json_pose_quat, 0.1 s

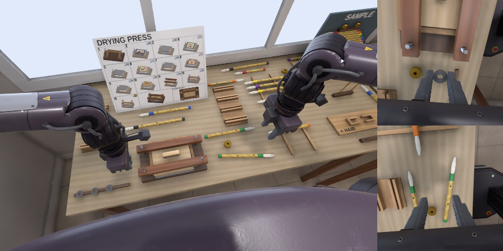R 359 -332 932, 0 0 -100, -100 -1 0, 40. L 362 140 878, 0 0 -100, -100 -1 0, 23. Base. Head -12 59. Camera 121 -14 1457, 50 -10 -86, -20 -98 0
{"right": {"position": [0.359, -0.332, 0.932], "rotation": [0.000, 0.709, -0.705, 0.000], "gripper": 0.040}, "left": {"position": [0.362, 0.140, 0.878], "rotation": [0.001, 0.710, -0.705, 0.000], "gripper": 0.023}, "base": [0.000, 0.000, 0.000], "head": [-0.202, 1.030]}

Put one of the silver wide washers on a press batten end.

{"right": {"position": [0.359, -0.333, 0.931]}, "left": {"position": [0.393, 0.112, 0.904], "rotation": [0.000, 0.709, -0.705, 0.001], "gripper": 0.000}, "head": [-0.199, 1.027]}
